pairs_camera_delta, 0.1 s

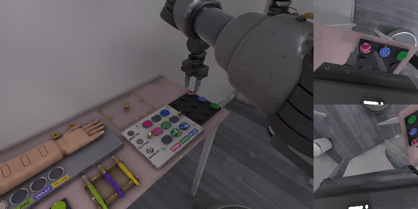R 466 -258 800, -2 78 63, -89 27 -37, 110. L 162 -80 853, -2 78 63, 69 46 -55, 43. Base. Camera 521, 2 -78 -63

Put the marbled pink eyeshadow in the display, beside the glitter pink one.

R: position x=-1 y=+0 z=+0 | L: position x=+0 y=+1 z=+4 rotation rx=+0.4 ry=-0.1 rz=-0.1 | base forward=+0 left=+0 turn_left=+0.0
